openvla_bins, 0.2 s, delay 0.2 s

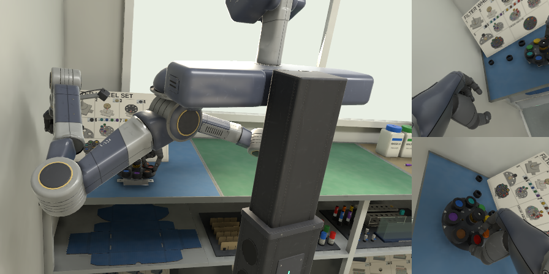R -207 108 1333, -11 94 32, -93 -21 30, 15, tips 19 25 124, 15 65 125, 6 45 63, -11 43 56, -22 42 51. L -410 20 1042, -12 94 31, 47 33 -82, 26, tips 15 -18 125, 15 -75 125, 7 -43 74, -10 -40 66, -22 -39 60. Base. Camera 613, 11 -94 -32

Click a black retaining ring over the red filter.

127 132 129 128 128 128 2 127 128 128 128 128 128 128 128 128 128 128 128 128 128 128 128 128 128 128 128 128 69 128 128 128 128 128 128 128 128 128 128 128 128 128 128 128 128 128 128
